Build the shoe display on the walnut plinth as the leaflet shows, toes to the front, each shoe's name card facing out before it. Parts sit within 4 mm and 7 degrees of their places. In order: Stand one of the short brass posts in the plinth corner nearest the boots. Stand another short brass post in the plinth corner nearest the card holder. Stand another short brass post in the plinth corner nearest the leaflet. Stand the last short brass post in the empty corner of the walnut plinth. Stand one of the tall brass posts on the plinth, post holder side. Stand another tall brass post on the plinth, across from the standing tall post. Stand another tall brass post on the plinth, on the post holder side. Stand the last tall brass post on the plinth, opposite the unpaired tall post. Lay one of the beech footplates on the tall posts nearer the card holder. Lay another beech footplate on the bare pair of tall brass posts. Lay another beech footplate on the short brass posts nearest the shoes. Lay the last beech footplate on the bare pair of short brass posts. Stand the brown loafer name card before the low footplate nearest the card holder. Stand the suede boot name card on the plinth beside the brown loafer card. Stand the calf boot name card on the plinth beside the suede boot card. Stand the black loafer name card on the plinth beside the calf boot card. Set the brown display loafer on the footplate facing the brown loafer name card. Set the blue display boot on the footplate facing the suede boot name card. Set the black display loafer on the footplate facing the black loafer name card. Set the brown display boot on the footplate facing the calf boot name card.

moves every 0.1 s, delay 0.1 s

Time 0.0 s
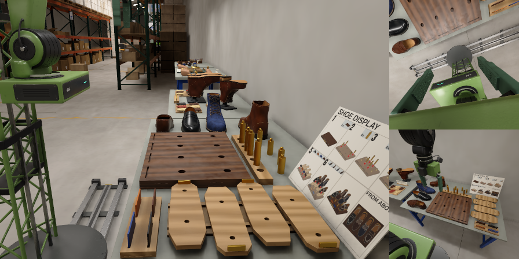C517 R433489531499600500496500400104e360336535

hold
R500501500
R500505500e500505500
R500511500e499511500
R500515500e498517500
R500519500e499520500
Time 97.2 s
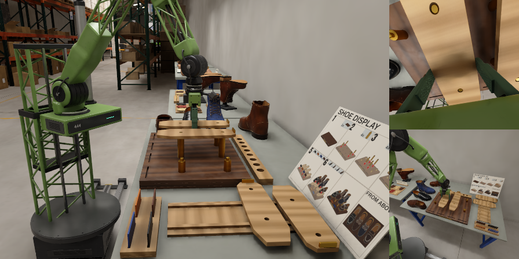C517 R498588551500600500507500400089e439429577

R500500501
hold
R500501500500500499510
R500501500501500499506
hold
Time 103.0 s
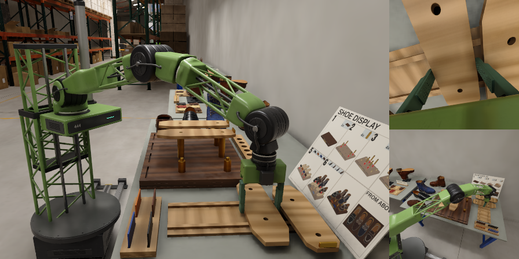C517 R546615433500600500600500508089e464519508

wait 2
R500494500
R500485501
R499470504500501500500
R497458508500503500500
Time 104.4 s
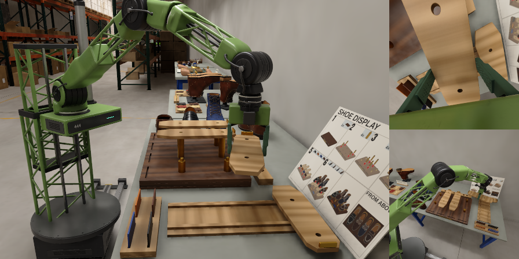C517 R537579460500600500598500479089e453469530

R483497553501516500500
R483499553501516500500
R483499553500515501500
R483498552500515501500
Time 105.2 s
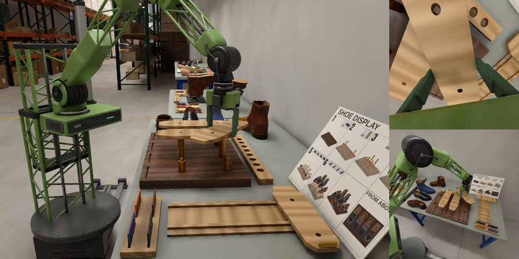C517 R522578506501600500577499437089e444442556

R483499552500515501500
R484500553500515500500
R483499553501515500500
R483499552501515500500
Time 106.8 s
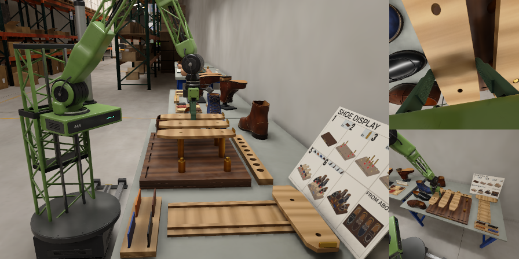C517 R496592584500600499508500400089e443427596

R500508500
hold
R500499500
hold
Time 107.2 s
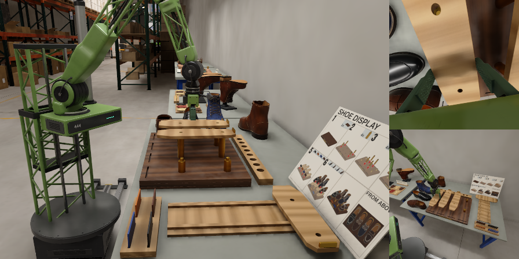C517 R496595584500600500508500400089e445429596

hold
hold
R499501500501500499500
R499504500
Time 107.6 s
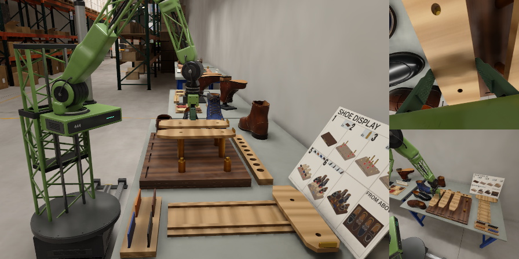C517 R496596584500600500508500400089e445429596

R500505500
R500506500
R500506500
R500506500
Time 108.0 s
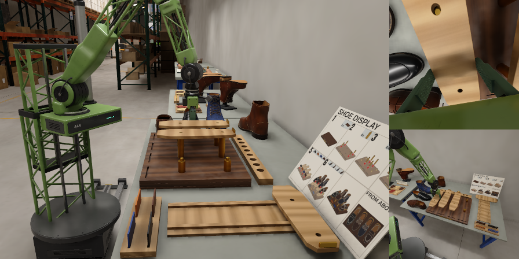C517 R496598584501600500508500400089e447431595

R500505500
R500503500
R500501500
hold
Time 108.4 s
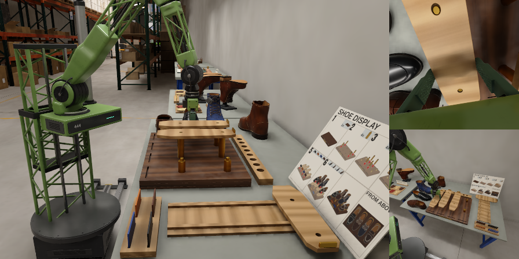C517 R496600584501600500508500400089e448432595

hold
R500500500500500500510
R500500500500500500507
hold
hold
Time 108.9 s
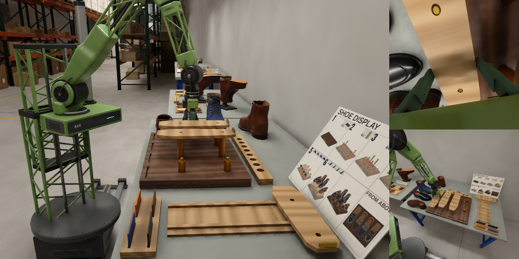C517 R496600584501600500508500400096e448432595

R500497500
R500491500
R501479500
R503466499500501500500
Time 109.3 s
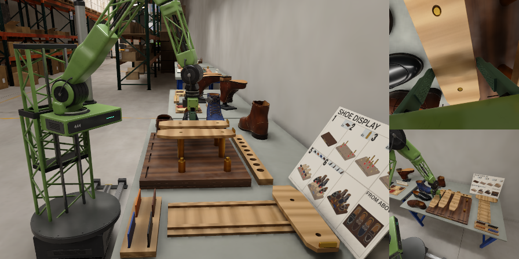C517 R496597584501600500508500400096e445429595

R510459495500504500500
R520460488500508500500
R531469482500512500500
R540481478500515500500
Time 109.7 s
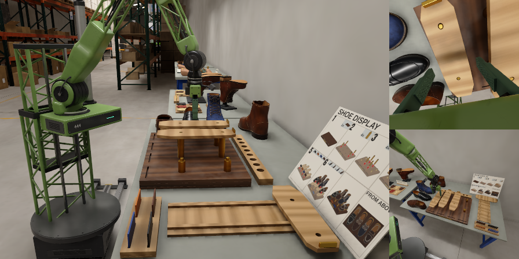C517 R502581580501600500499500400096e437423596

R547492475500516500500
R549498474500517500500
R548500474500518499500
R548501473500518499500
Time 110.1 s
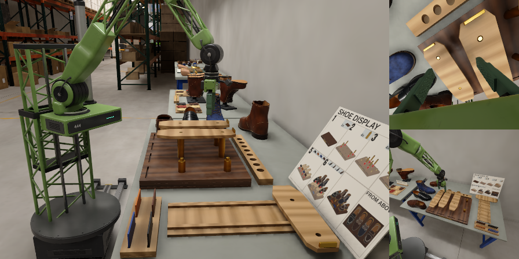C517 R522577570500600500475500403096e446431590

R548501473500518500500
R548501474500518500500
R548502474500517499500
R548503474500517499500
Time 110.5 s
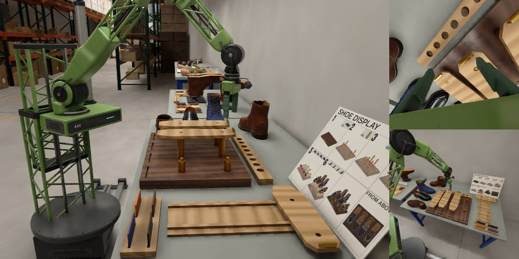C517 R543577559500600501450501414096e458443584

R546510474499517499500
R544520476499516499500
R541528478500515499500
R537535480500513500500
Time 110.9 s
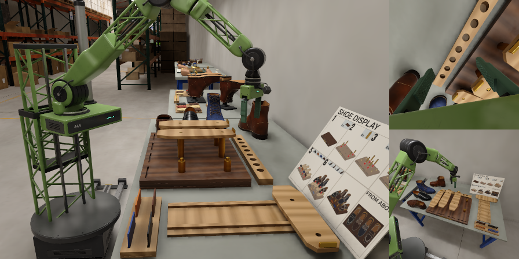C517 R565584547501600500428501430096e471460577

R529533484500511500500
R521525489500508499500
R512513494
R505505498499501499500
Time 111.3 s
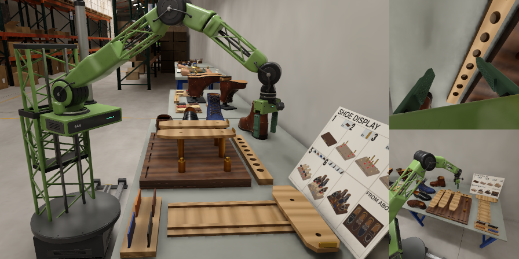C517 R574594542501600500420501439096e479473573

hold
hold
hold
B502496497
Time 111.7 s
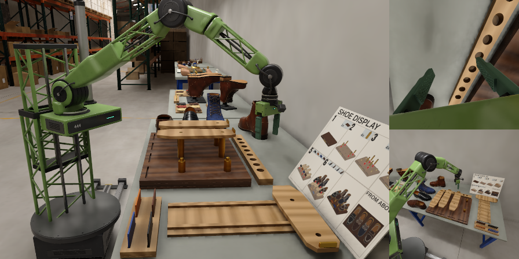C517 R574595541501600500420501440096e479473573

R500500500 B509488487
B519476474
B527465462
B533458455
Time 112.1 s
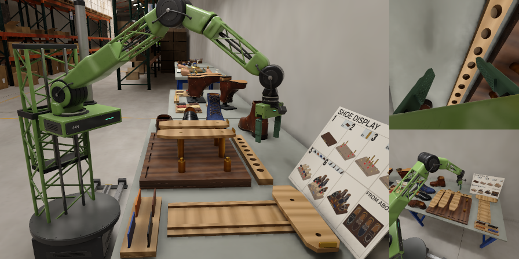C517 R570595520501600499417500444096e476473552

B537457452
B537460454
B533467460
B525477470
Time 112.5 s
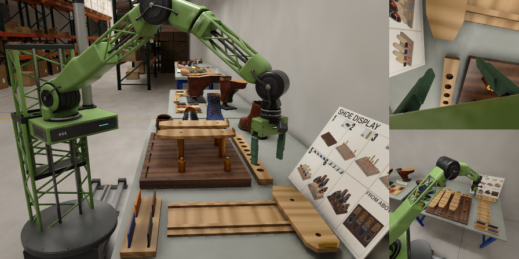C517 R556595464501600500410501456096e468473509

B513488483
hold
hold
hold
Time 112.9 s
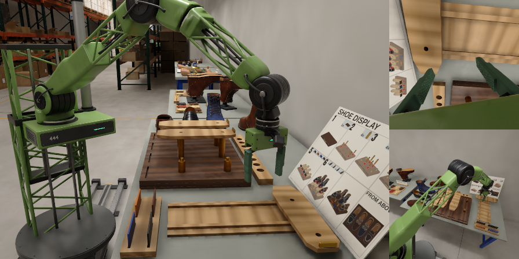C517 R551595447501600500408501460096e466473501

hold
hold
hold
R505500496500502500500
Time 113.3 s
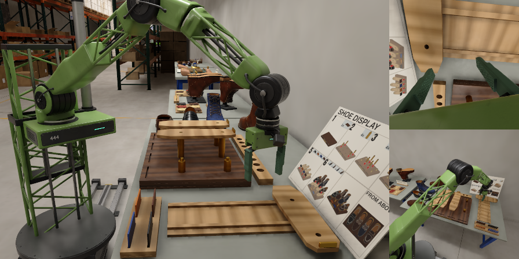C517 R551595448501600499408501460096e466473501

R511500490500505500500
R522501480500510500500
R530501473500513501500
R534501469501515501500
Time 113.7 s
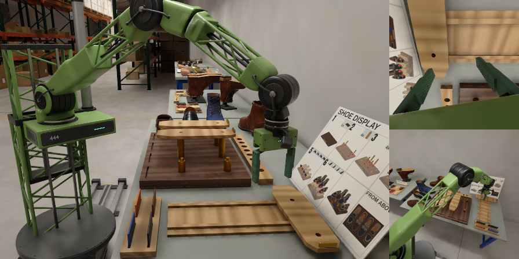C517 R559595440500600499404500472096e470483497

R534502469501515500500
R529508474500513500500
R522517481500509500500
R512520489500505499500
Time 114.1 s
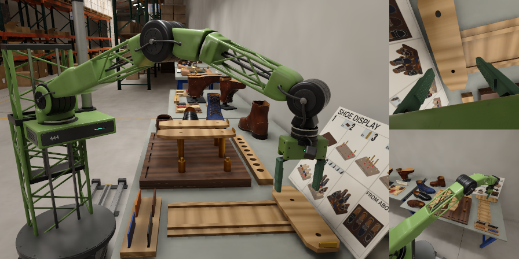C517 R572598429499600500400499490096e478506490

R504518495
R501510500
hold
hold
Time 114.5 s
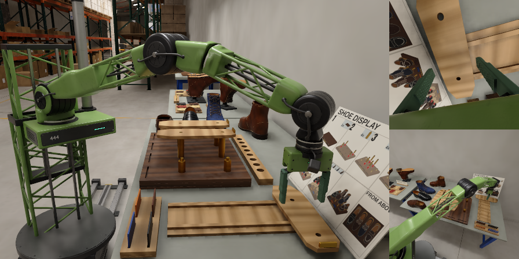C517 R573604428500600500400500492096e479510489

hold
hold
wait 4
R501506501
R501513501
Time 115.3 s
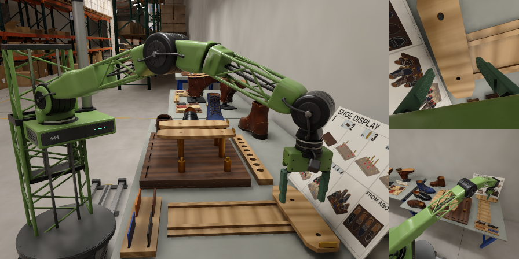C517 R573604428500600500400500492096e479511489

R500517500
R499516499
R500515500
R500515500
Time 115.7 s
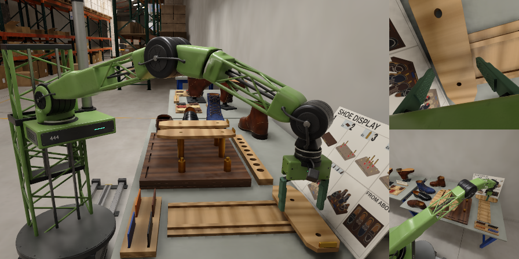C517 R573611428500600500400500492096e480514488

R500511500
R500507500
R500504500
hold
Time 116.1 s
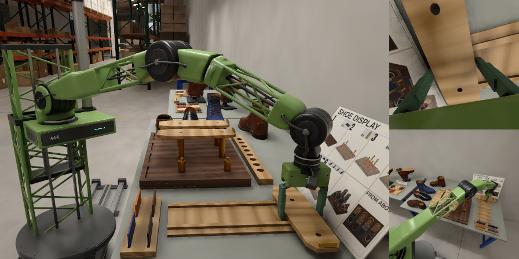C517 R573615428500600500400500492096e480516488

hold
hold
R500500500500500501482
hold
hold
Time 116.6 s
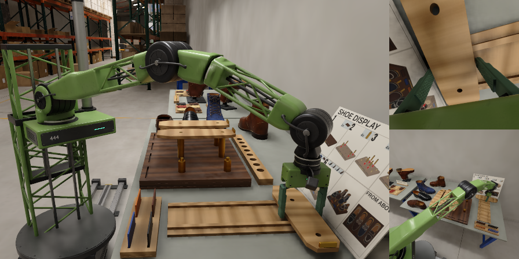C517 R573615428499600500400499492090e481517488

hold
hold
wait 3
R500493500
R500486501
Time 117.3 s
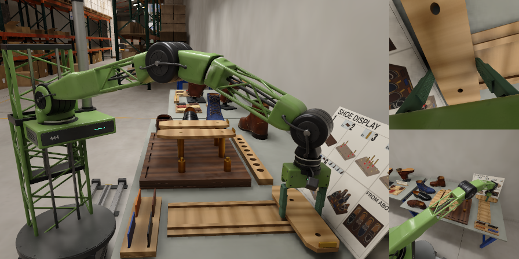C517 R573614428499600500400499492089e480516488

R498472503499499499500
R494462505500496500500
R487454510500492500500
R482456515500489500500
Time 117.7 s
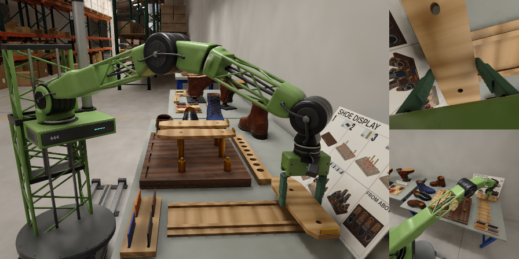C517 R570600431500600500401500486089e477503491

R477462520500485500500
R474474522500483501500
R472487523501482501500
R472493524501482500500
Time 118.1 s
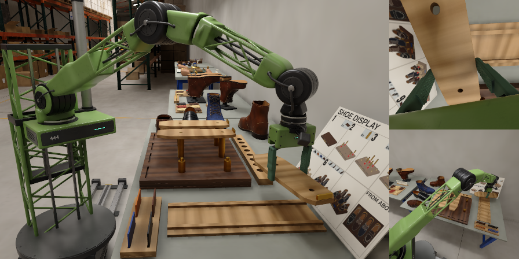C517 R561589438500600499406500465089e469481497

R472498524500482500500
R472499524500482501500
R472499524500482501500
R472499523500482501500
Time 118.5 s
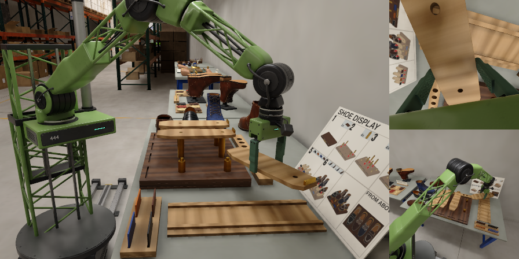C517 R547588450500600500421500438089e462466503

R473498524500482500500
R473499524501483500500
R472499524501483501500
R472499523500482501500
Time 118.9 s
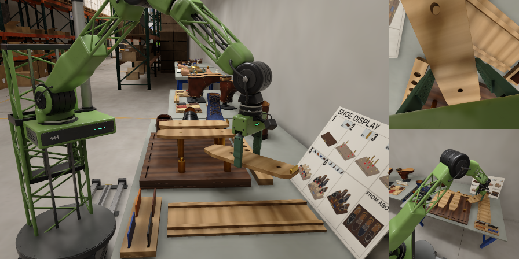C517 R537588459500600500438500422089e456455508

R472499524500482501500
R472499524500482500500
R473500523500482500500
R472499523500482501500
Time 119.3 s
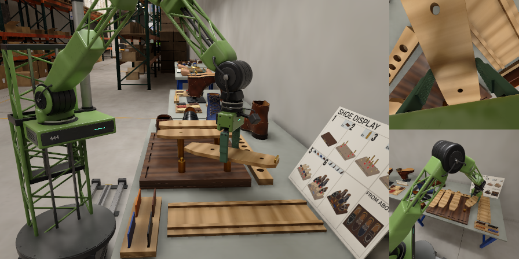C517 R524588469500600499462499408089e450446514

R472499523501482501500
R472499523501482501500
R473499523500483501500
R474501523500484500500
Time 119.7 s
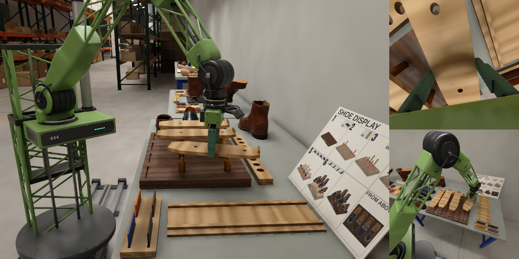C517 R512588479499600500488500401089e444439519

R479508519500486500500
R484514513500490500500
R491517507500494501500
R496514503
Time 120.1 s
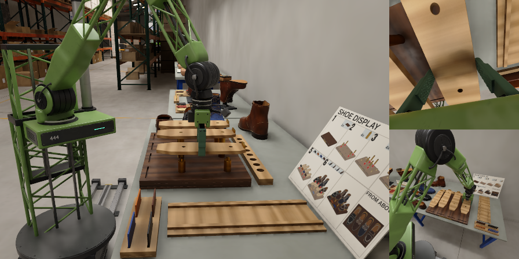C517 R504592486500600499506499400089e443437521

R499508501
hold
hold
hold
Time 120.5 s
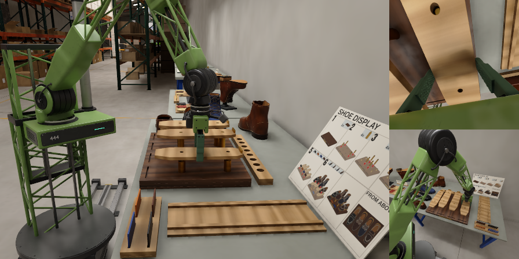C517 R503595487499600499508499400089e445438520

R501503500501500499500
R501506500
R500507500
R500505501
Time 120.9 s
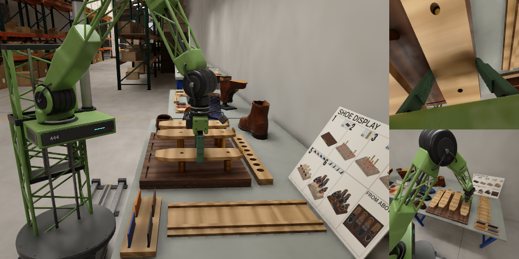C517 R504597486500600500508500400089e445440519

R500505500
R500506500
R500506500
R500504500
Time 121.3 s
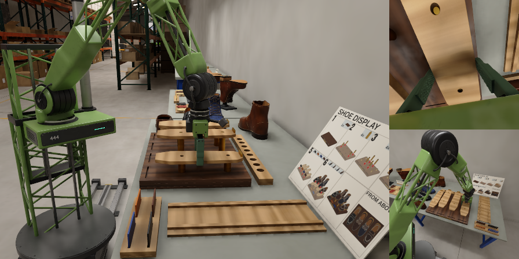C517 R503600487500600500508500400089e447441519

R500502500
hold
hold
R500501500500500499511
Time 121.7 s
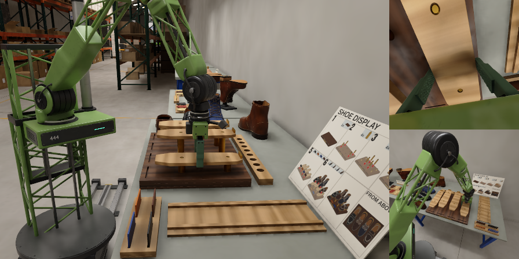C517 R503600487500600500508500400089e447441519

hold
hold
hold
R501498500
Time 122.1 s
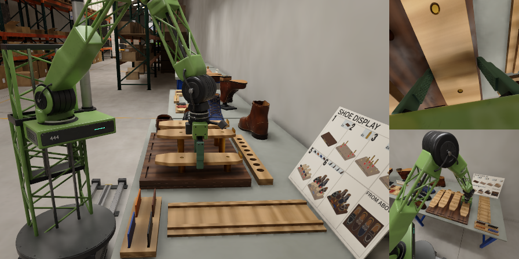C517 R503601487501600500508500400100e447441518

R501493500
R500486500
R498476499
R496470495
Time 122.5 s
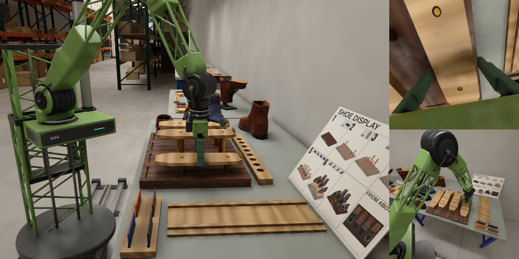C517 R504596487501600500508500400100e444438520

R491475486
R485486475
R478494464
R473497457
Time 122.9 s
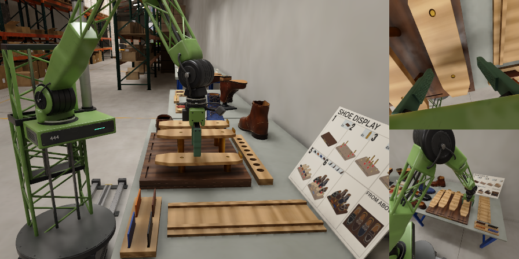C517 R499587479501600500508500400100e436434516

R471500453500501501500
R471501453
R471500453
R470501453
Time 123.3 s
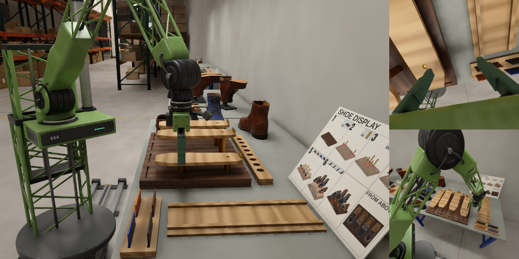C517 R485587456500600500507500400100e429435504

R471505455
R474511458
R479522466
R485531476
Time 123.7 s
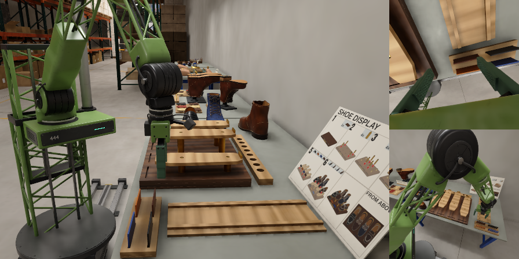C517 R475590440500600500507500400100e423439491

R492527487
R497518495
R500509500
hold
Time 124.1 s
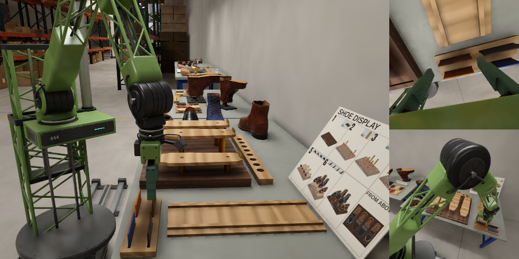C517 R472600435500600500507500400100e425445486

hold
R500499500500501500500
hold
hold
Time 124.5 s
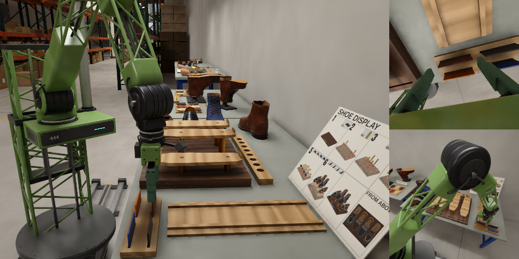C517 R472601435500600500506500400100e425445486

R500506499
R500513499
R500519499
R500519500
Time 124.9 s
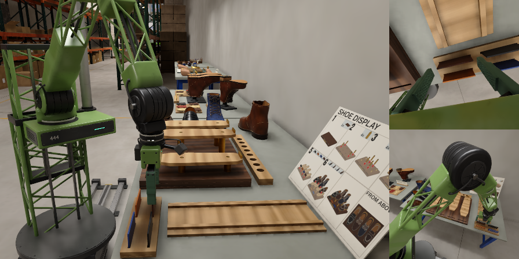C517 R472605435500600500506500400100e427448484

R500518500
R500514500
R500507500
hold
